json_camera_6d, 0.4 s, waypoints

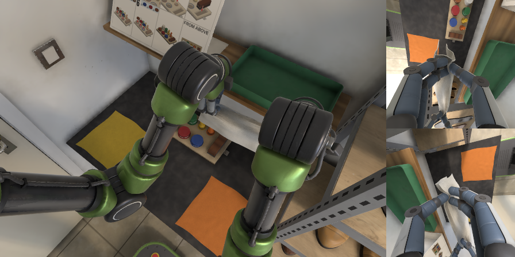R 206 29 534, 11 36 93, -65 74 -20, 0, tips 0 -12 143, 12 4 144, -12 2 145. L 56 -65 591, 12 36 93, 50 -83 26, 0, tips 0 4 145, 12 -14 144, -12 -9 146. Base. Camera 991, 1 -52 -85
{"right": {"position": [0.206, 0.029, 0.534], "rotation": [0.755, 0.575, -0.315, -0.646, 0.736, -0.204], "gripper": 0.000, "thumb": [0.000, -0.012, 0.143], "index": [0.012, 0.004, 0.144], "middle": [-0.012, 0.002, 0.145]}, "left": {"position": [0.056, -0.065, 0.591], "rotation": [-0.858, -0.433, 0.278, 0.500, -0.827, 0.257], "gripper": 0.000, "thumb": [0.000, 0.004, 0.145], "index": [0.012, -0.014, 0.144], "middle": [-0.012, -0.009, 0.146]}, "base": [0.000, 0.000, 0.000]}

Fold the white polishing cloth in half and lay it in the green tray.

{"right": {"position": [0.246, -0.052, 0.504], "rotation": [0.744, 0.593, -0.309, -0.642, 0.762, -0.084], "gripper": 0.000, "thumb": [0.000, -0.003, 0.139], "index": [0.012, -0.001, 0.141], "middle": [-0.012, -0.007, 0.141]}, "left": {"position": [0.095, -0.147, 0.560], "rotation": [-0.865, -0.414, 0.282, 0.467, -0.871, 0.153], "gripper": 0.000, "thumb": [0.000, -0.010, 0.137], "index": [0.012, -0.007, 0.142], "middle": [-0.012, 0.005, 0.141]}, "base": [0.000, 0.000, 0.000]}
